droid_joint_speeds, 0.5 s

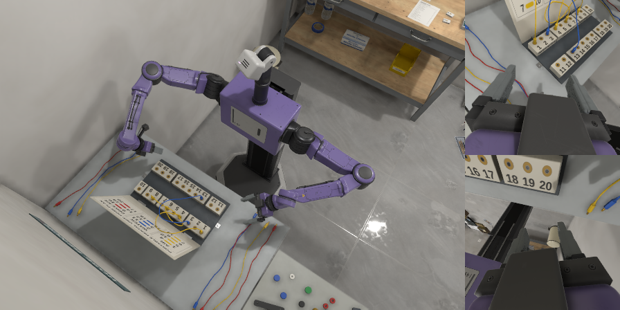R joints 122 59 48 92 -15 -116 43, 441 -334 999, -43 19 -88, 25 -91 -32, 53. L joints 103 97 77 139 -72 -45 1, 444 215 1056, 53 -59 -61, -75 -66 -1, 94. Torso joints 772. Base. Camera 829 405 2477, -36 -25 -90, -59 81 1

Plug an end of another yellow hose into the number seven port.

[-0.64, -0.63, -0.45, -0.96, 0.59, -0.65, 0.25, 0.43, 0.00, 0.01, 0.00, 0.01, 0.00, 0.00, 0.00, 0.00, 0.001, 0.000, 0.000, 0.000]
